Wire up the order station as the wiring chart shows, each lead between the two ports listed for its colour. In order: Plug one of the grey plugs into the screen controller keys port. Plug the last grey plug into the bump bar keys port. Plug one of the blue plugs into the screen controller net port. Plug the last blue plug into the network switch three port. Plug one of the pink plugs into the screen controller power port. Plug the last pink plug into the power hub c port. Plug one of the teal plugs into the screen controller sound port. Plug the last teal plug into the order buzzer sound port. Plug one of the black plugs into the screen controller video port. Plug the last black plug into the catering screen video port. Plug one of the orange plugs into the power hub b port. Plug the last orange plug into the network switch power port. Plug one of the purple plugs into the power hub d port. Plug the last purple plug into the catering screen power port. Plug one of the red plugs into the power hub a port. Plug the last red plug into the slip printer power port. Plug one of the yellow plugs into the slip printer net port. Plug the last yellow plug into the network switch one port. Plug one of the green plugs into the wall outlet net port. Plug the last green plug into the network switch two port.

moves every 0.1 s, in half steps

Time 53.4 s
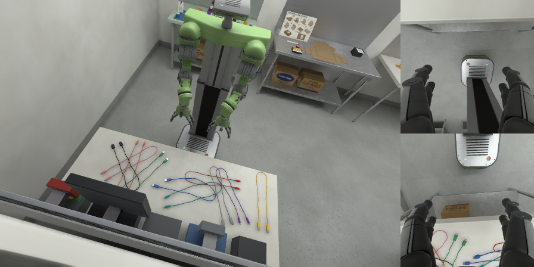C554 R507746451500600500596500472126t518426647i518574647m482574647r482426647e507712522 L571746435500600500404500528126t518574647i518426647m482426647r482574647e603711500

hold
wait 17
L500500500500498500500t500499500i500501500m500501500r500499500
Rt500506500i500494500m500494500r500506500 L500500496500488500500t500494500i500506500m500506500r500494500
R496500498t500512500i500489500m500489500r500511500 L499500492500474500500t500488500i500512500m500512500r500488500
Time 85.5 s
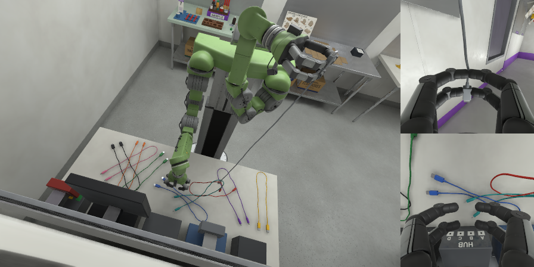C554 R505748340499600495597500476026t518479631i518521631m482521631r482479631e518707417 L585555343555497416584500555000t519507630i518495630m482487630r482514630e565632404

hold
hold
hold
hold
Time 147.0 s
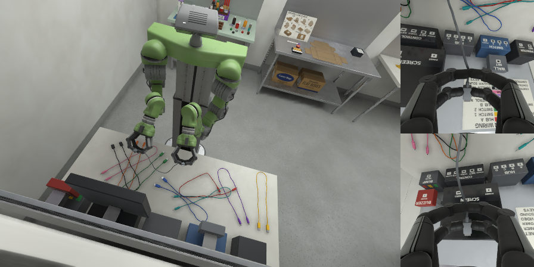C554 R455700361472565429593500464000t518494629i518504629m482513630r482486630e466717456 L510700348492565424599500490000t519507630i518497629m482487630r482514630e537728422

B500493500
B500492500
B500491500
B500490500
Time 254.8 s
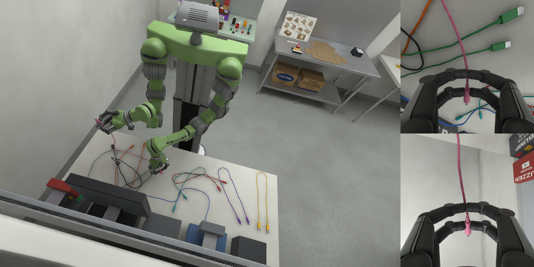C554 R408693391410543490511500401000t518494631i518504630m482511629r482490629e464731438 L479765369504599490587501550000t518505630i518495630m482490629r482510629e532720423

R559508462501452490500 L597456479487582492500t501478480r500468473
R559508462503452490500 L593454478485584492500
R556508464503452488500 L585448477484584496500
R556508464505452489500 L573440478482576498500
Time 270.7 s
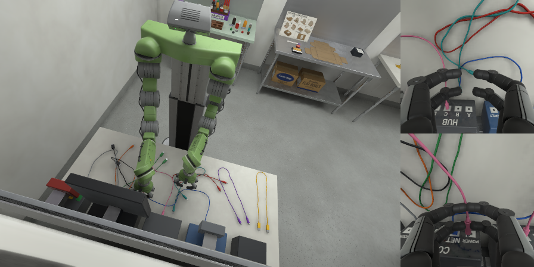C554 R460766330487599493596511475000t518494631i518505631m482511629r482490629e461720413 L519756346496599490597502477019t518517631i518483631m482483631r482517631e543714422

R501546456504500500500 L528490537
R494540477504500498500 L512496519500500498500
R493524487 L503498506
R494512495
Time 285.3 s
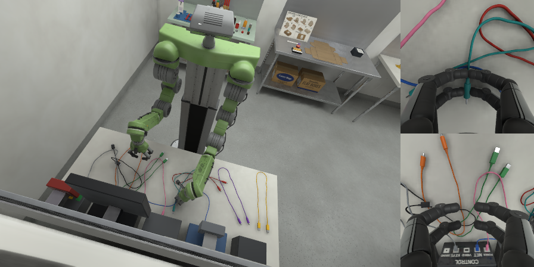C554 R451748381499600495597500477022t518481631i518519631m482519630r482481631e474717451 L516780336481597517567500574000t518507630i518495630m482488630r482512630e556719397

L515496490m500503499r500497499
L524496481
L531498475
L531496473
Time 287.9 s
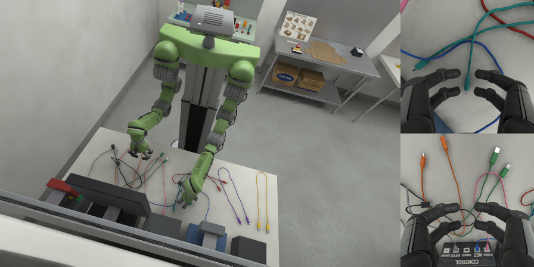C554 R451748382499600495597500477022t518481631i518519631m482519630r482481631e474717451 L523774329499600500567501574023t518520631i518481631m482480631r482520631e556718399

L500496502r500499500
hold
hold
hold
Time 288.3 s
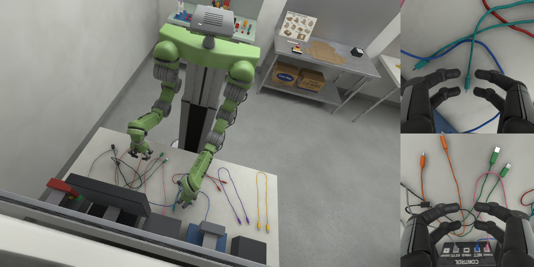C554 R451748381499600495597500477022t518481631i518519631m482519630r482481631e474717451 L523775329501600499567500574023t518520631i518481631m482481631r482519631e555719400

L502504504500502500500
L502512504500504500500
L502522504500506500500
L502528502500508500500
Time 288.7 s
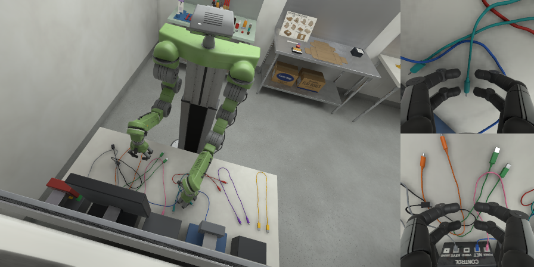C554 R451748381499600495597500477022t518481631i518519631m482519630r482481631e474717451 L524778329502600499569500572023t518520631i518481631m482481631r482519631e555719400

L502526502
L502516502500504502500
L502508504
hold
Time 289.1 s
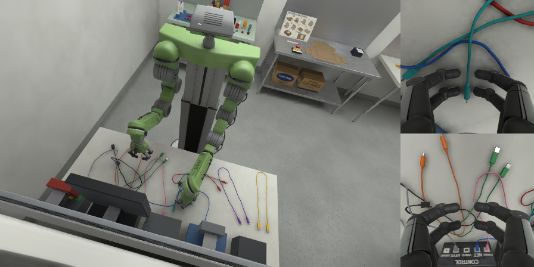C554 R451748381499600495597500477022t518481631i518519631m482519630r482481631e474717451 L524781329501600499571500570022t518519631i518481631m482481631r482519631e555721400

hold
hold
Lt501497500i500503500m500503500r500497500
Lt500495500i500505500m500505500r500495500
Li500505500m500505500r500495500
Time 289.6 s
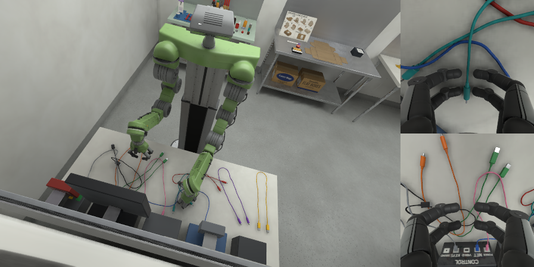C554 R451748381499600495597500477022t518481631i518519631m482519630r482481631e474717451 L524781329501600499571500570016t518516631i518484631m482484631r482516631e555721400

Lt500497500i500505500m500505500r500495500
Lt500497500i500505500m500505500r500495500
Li500505500m500505500r500495500
Lt500497500i500505500m500500499r500499500
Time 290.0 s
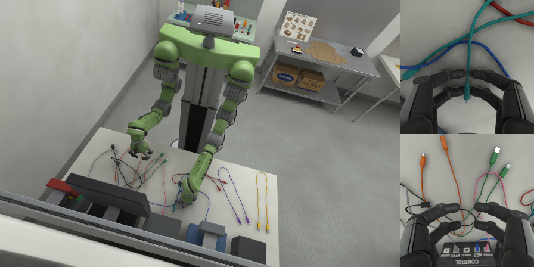C554 R451748381499600495597500477022t518481631i518519631m482519630r482481631e474717451 L524781329501600499571500570007t518512631i518490631m482487631r482512631e555721400

Lt500496500i500505500m500500499r500500499
Lt500496500i500505500
Lt500496500i500505500
Lt500496500i500505500
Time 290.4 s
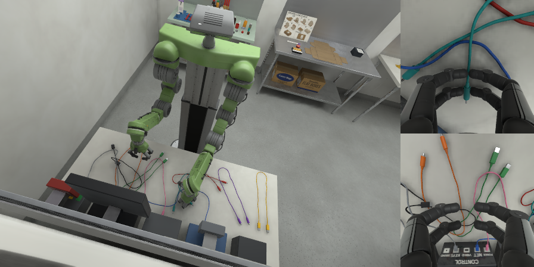C554 R451748381499600495597500477022t518481631i518519631m482519630r482481631e474717451 L524781329501600499571500570000t518509631i518493631m482487631r482513631e555721400

Lt500495500i500506500
Lt500496497i500507496m500506497r500494497
Lt500487490i500521484m500521487r500479487
Lt500479481i500531470m500531475r500469475
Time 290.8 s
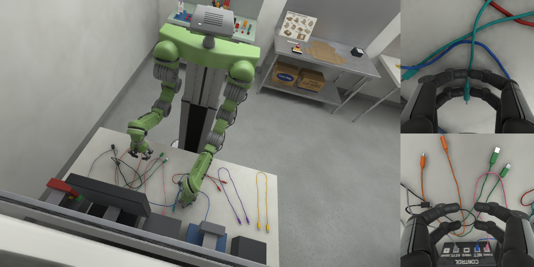C554 R451748381499600495597500477022t518481631i518519631m482519630r482481631e474718451 L524781329501600499571500570000t518507630i518495630m482489629r482511629e555721400

Lt500477479i500533466m500532471r500468471
L500496502t500479482i500531469m500531473r500468472
L500486502t501480483i500531470r500468473
L502476502498502500500t501480484m500531474
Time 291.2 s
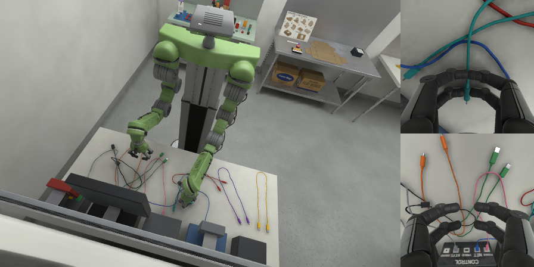C554 R451748381499600495597500477022t518481631i518519631m482519630r482481631e474717451 L524780329501600499571500570000t518505628i518497629m482490629r482511629e555721400

L501454506496502496500
L501428512491504491500
L499400528480508482500i500531470
L499380546469514472500
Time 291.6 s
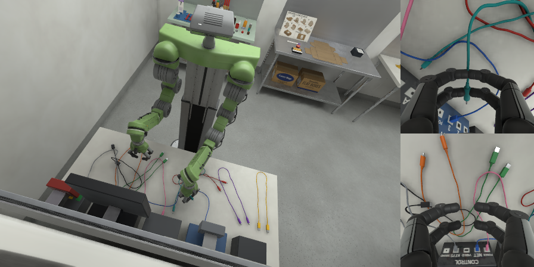C554 R451749381499600495597500477022t518481631i518519631m482519630r482481631e474717451 L524763333510599488575501566000t519505629i518496629m482490629r482511629e555719405

L500368554463516468500
L500366550461516468500
L499364544461510468500
L500364536461504468500
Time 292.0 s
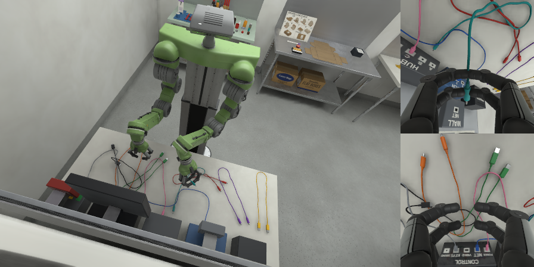C554 R451748382499600495597500477022t518481631i518519631m482519630r482481631e474717451 L524735342528587459581501559000t519505629i518496629m482490629r482511629e554714418

L499364530459500467500
L499364530459498467500
L499364530459498467500
L499364528459500469500e478476520
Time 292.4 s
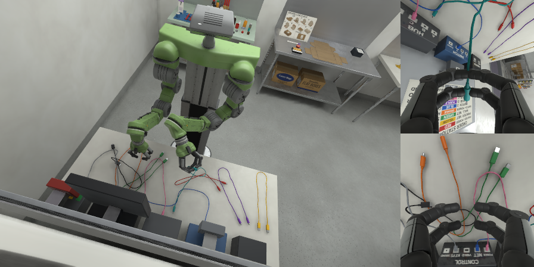C554 R451748381499600495597500477022t518481631i518519631m482519630r482481631e474717451 L524706347545563437581500559000t519505629i518496629m482490629r482511629e550706425

L501366528457500469500e474488515
L501364524459498469500t500479483e473490511
L500362518467498474500e462486500
L500360514474498481500e459472491
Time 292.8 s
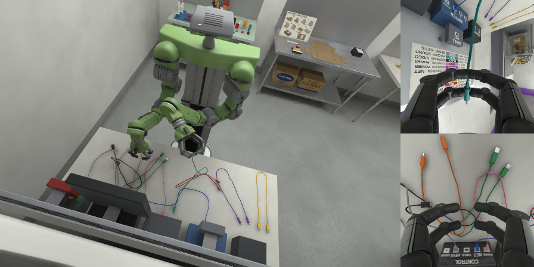C554 R451748381499600495597500477022t518481631i518519631m482519630r482481631e474717451 L525677351555535424581500559000t519505629i518496629m482490629r482511629e544703427

L503360508479500486500e455460485
L504358502485500488500e450454478
L504360500487500490500
L504360500485500490500
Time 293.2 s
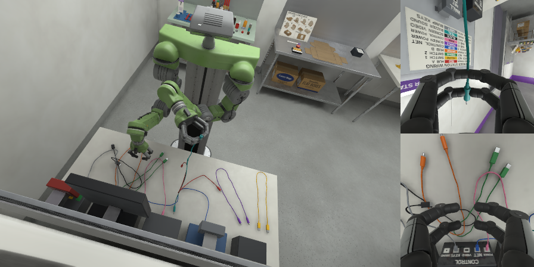C554 R451748381499600495597500477022t518481631i518519631m482519630r482481631e474717451 L525647351557523422581500559000t519505629i518496630m482490629r482511629e534693423

L504360500485500490500
L504362502487500490500
L502372502489502491500
L502388500489502493500
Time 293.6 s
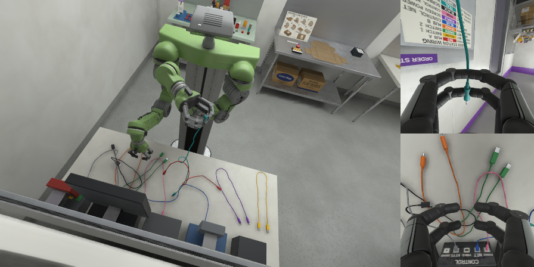C554 R451748381499600495597500477022t518481631i518519631m482519630r482481631e474717451 L525619351559513420580500559000t519505629i518496630m482490629r482511629e526678420

L502410500
L502430502
L504448502
L504458502
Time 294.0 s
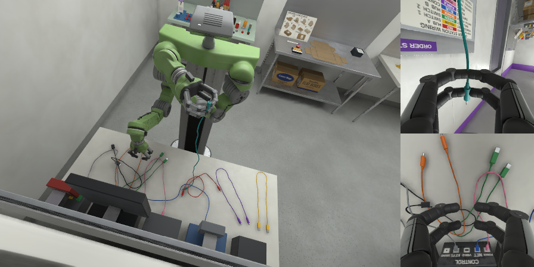C554 R451748381499600495597500477022t518481631i518519631m482519630r482481631e474717451 L525605350559511420581500559000t519505629i518496630m482490629r482511629e522666418

L504468502
L504474502
L502476502
L504474502
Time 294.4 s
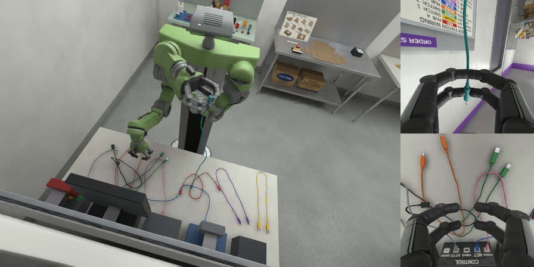C554 R451748381499600495597500477022t518481631i518519631m482519630r482481631e474717451 L525600350559511420581500559000t519505629i518496630m482490629r482511629e521661417

L504466502498500500500
L504452502496500498500
L504424502492500495500
L504400502489502493500e498430498
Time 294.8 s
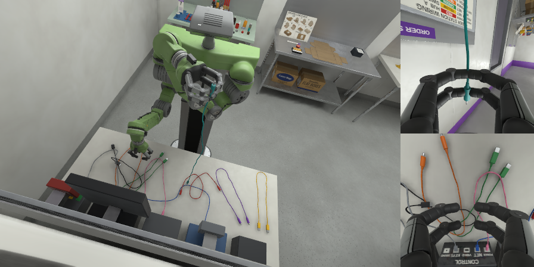C554 R451748381499600495597500477022t518481631i518519631m482519630r482481631e474717451 L525587350559507420580500559000t519505629i518496630m482490629r482511629e520653417

L506390503487502490500
L506398503489502493500
L506424501491500493500
L504448500492500495500
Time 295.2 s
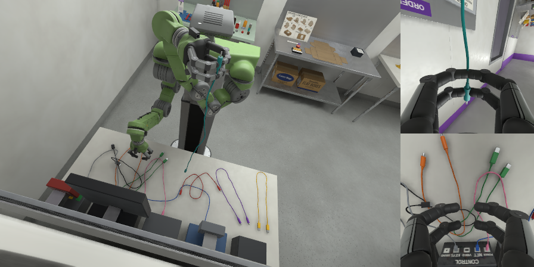C554 R451748381499600495597500477022t518481631i518519631m482519630r482481631e474717451 L526568350560498420580500560000t519505629i518496630m482490629r482511629e520638417

L502476500
hold
hold
hold
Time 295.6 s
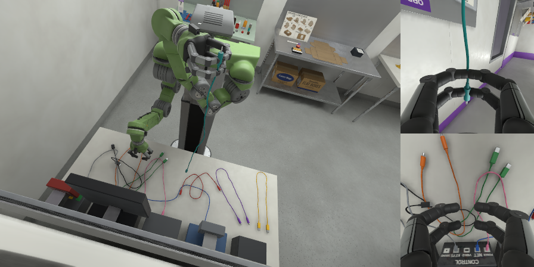C554 R451748381499600495597500477022t518481631i518519631m482519630r482481631e474717451 L526566350559497419581500559000t519505629i518496630m482490629r482511629e520636416

hold
hold
L506498505
hold
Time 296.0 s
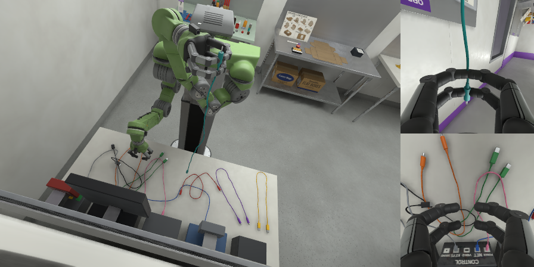C554 R451748381499600495597500477022t518481631i518519631m482519630r482481631e474717451 L526566350559497419581500559000t519505629i518496630m482490629r482511629e520637416

hold
hold
hold
hold
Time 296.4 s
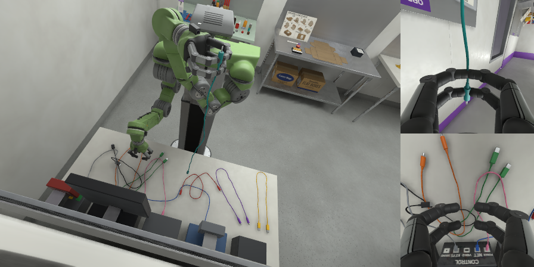C554 R451748381499600495597500477022t518481631i518519631m482519630r482481631e474717451 L526566350559497419581500559000t519505629i518496630m482490629r482511629e520636417

hold
hold
hold
hold
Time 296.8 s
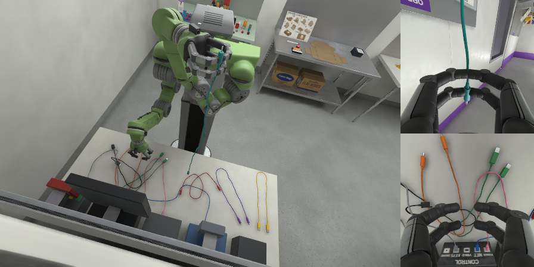C554 R451748381499600495597500477022t518481631i518519631m482519630r482481631e474717451 L526566350559497419581500559000t519505629i518496630m482490629r482511629e520636417

hold
hold
hold
hold
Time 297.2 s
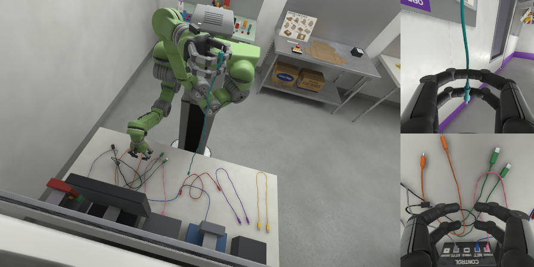C554 R451748381499600495597500477022t518481631i518519631m482519630r482481631e474717451 L526566350559497419581500559000t519505629i518496630m482490629r482511629e520636417

hold
hold
hold
hold
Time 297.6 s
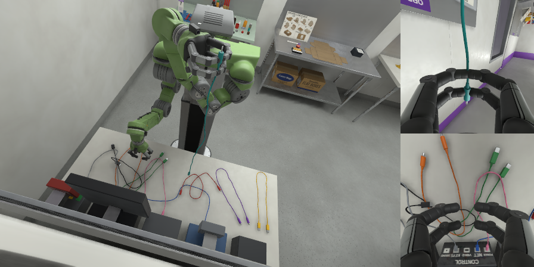C554 R451748381499600495597500477022t518481631i518519631m482519630r482481631e474717451 L526566350559497419581500559000t519505629i518496630m482490629r482511629e520636417

hold
hold
hold
hold
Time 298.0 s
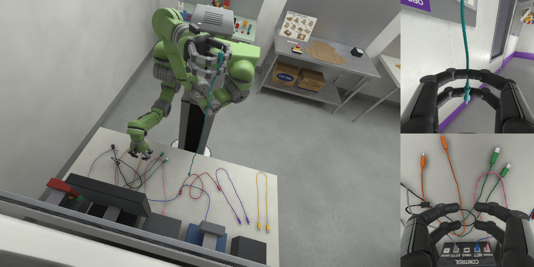C554 R451748381499600495597500477022t518481631i518519631m482519630r482481631e474717451 L526566350559497419581500559000t519505629i518496630m482490629r482511629e520636417

hold
hold
hold
hold
hold
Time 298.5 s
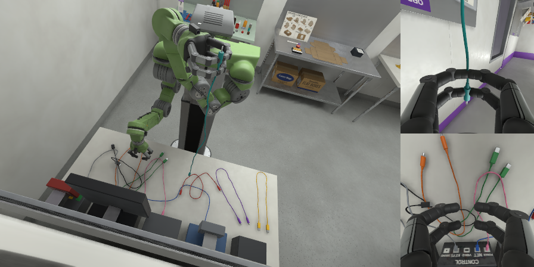C554 R451748381499600495597500477022t518481631i518519631m482519630r482481631e474717451 L526566350559497419581500559000t519505629i518496630m482490629r482511629e520636417

hold
hold
hold
R504498500500512500500 L506492503
R506498499500526500500 L504484504
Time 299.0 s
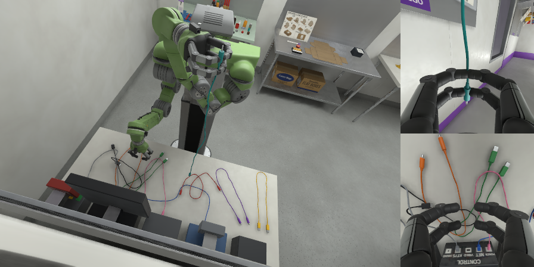C554 R451748381499600495596500471022t518481631i518519631m482519630r482481631e474717451 L526565350559497419581500559000t519505629i518496630m482490629r482511629e520636417

R506498497500550500500 L495484511
R509500495500570500500 L483492522502498502500
R511498493500582500500 L472508531502496502500
R511498491500586500500 L466520538502494502500
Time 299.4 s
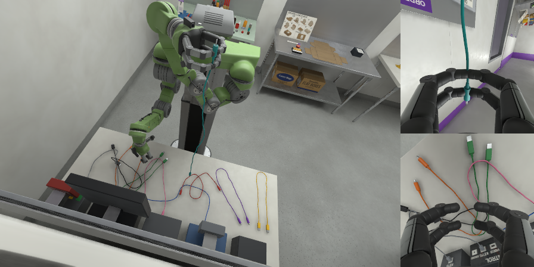C554 R452748380496600497569500428022t518481631i518519631m482519630r482481631e474717450 L521565355561498420580500561000t519505629i518496630m482490629r482511629e518633419

R511498493500584500500 L463528540502494502500
R511498493500578500500 L463530540504494502500
R509498495500560500500 L466528538504494502500e488502521
R506498499500538500500 L466528538502494502500
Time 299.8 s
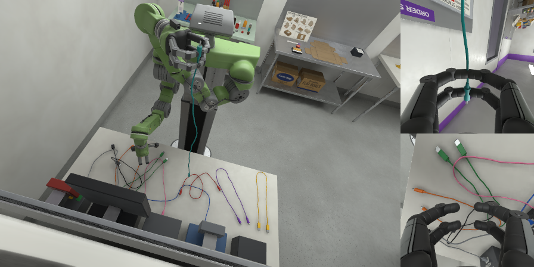C554 R454748378495600499526500403022t518481631i518519631m482519630r482481631e475715448 L513571363564501423577500564000t519505629i518496630m482490629r482511629e514635424

R504498500498518500500 L466528538502494502500
R504500500498506500500 L465528540504494502500
L465528540504494502500
R502498502 L463528540504494502500
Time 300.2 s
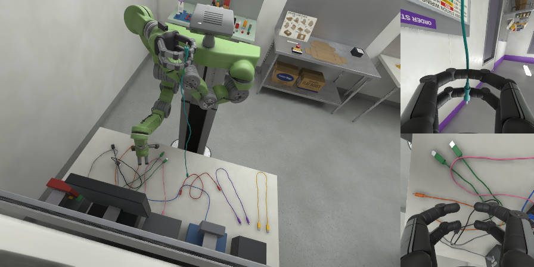C554 R454749378495600499521500402022t518481631i518519631m482519630r482481631e475716448 L504578371567503426574500567000t519505629i518496630m482490629r482511629e510636428

L466528538504494504500
Re500482502 L468528539502492504500
L466530538502492502500
L468534535504494502500
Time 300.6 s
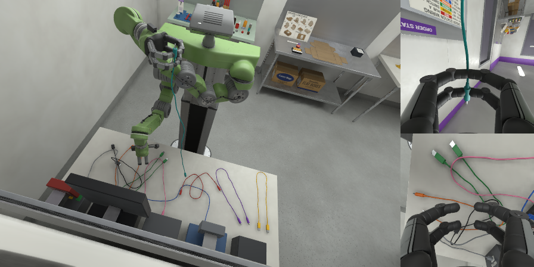C554 R454748378495600499521500402022t518481631i518519631m482519630r482481631e475716448 L496584379570505429571500570000t519505629i518496630m482490629r482511629e506636432

L479546526504496504500e475532507
L494556517504496504500
Re500482502 L511562505504494504500i500532469
L531558495504488504500e488566483
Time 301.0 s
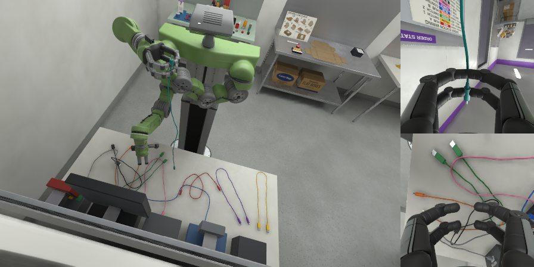C554 R454748378496600499521500402022t518481631i518519631m482519630r482481631e475716448 L495596381573509432568500573000t519505629i518496630m482490629r482511629e502645433

Re500482502 L554546486504478502500e492560467
Re500482502 L573530480502468502500e495550451
L589516476500462502500e503536438
Re500482502 L598508473500458500500
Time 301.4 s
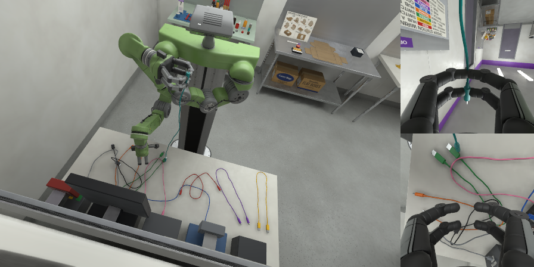C554 R454748378496600498521499402022t518481631i518519631m482519630r482481631e475716448 L511602377586510450550500587000t519505629i518496630m482490629r482511629e501656424

Re500482502 L602502471500456500500
L604500471500456500500
L604500473500456500500
L602502473500456500500
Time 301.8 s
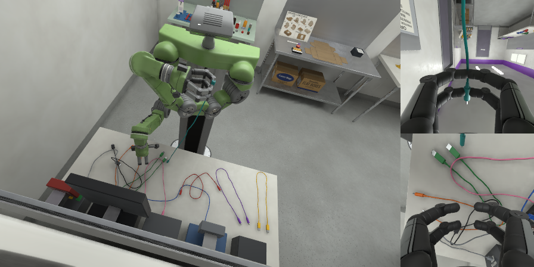C554 R454748378496600499521499402022t518481631i518519631m482519630r482481631e475716448 L532603372597510480520500598000t519505629i518496630m482490629r482511629e507660408

L603508479500458502500
Re502484502 L606522488500464502500
L601552513500476504500
R504498502500500502500 L596580539499486506500
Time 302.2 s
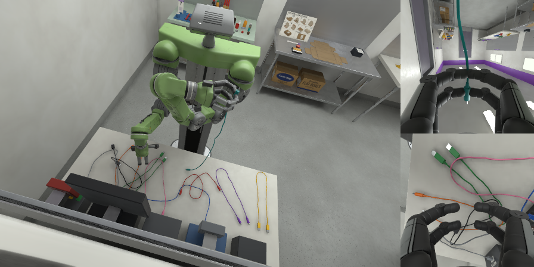C554 R454749378496600499521500402022t518481631i518519631m482519630r482481631e475713449 L554611371599512503497500600000t519505629i518496630m482490629r482511629e518667395

L591594552499490506500
L589596552499492506500
L587600546499494508500
R502498500 L586604540499496508500
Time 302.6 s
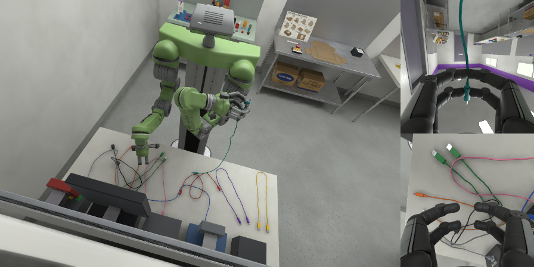C554 R454748378495600499521500402022t518481631i518519631m482519630r482481631e475714449 L572632382598516508492501600000t519505629i518496630m482490629r482511629e530690398

R514498500500502498500 L585610532501506510500
R530496501500504498500 L580614523501516512500
R558494502500506496500 L577618517500520514500
R582494503501510494500 L575620514500522514500
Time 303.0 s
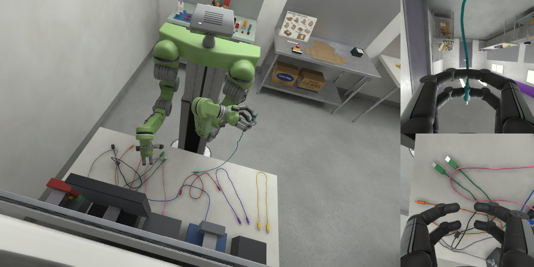C554 R463748378497600499517500402022t518481631i518519631m482519630r482481631e476713449 L589656386597523498503500600000t519505629i518496630m482490629r482511629e544711407

R600494501501512492500 L575620510501524512500
R609492500501512490500 L574618508501524512500
R612492502501512490500 L572616508501522512500
R610492502501512490500 L565608509501520512500
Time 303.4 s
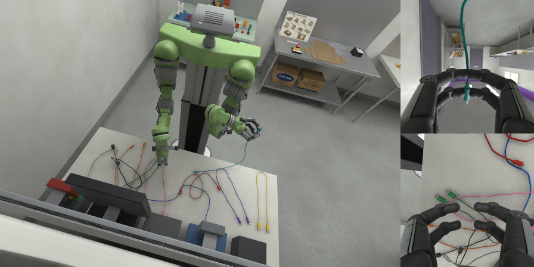C554 R486747378503600500508500400022t518481631i518519631m482519630r482481631e480712450 L604681387594530482518500598000t519505629i518496630m482490629r482511629e563728426

R604492502501512490500 L547582507501516510500
R592492502501510490500 L530552505501510508500
R566496501499508492500 L512526501502506504500
R540498500
